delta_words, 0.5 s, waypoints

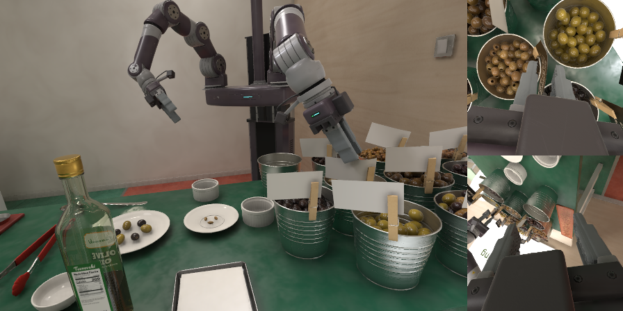R -223 106 919, 60 68 -42, -7 57 82, 72. L 226 160 495, 48 86 -16, -57 16 -80, 22. Camera 376, -2 29 96, 100 7 0

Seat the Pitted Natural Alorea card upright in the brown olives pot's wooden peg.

R right 0 L right 15 up 18 near 13 tipaway 0
